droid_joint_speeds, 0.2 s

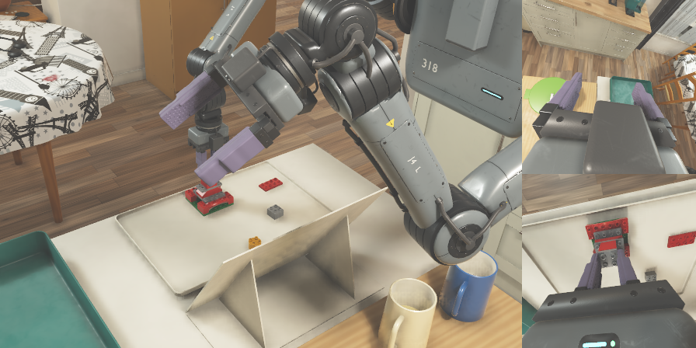R joints 31 89 -79 96 -41 -5 4, 261 -571 116, 2 1 -100, -100 -2 -2, 31. L joints 51 -10 -16 101 5 -98 14, 659 52 639, 79 -20 -58, -12 -98 17, 94. Torso joints 680. Base. Camera 939 553 984, -50 -66 -56, -81 59 3

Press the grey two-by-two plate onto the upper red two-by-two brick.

[0.00, -0.10, 0.01, -0.10, -0.08, -0.01, -0.01, 1.00, 0.00, 0.00, 0.00, 0.00, 0.00, 0.00, 0.00, 0.00, -0.001, 0.000, 0.000, 0.00]
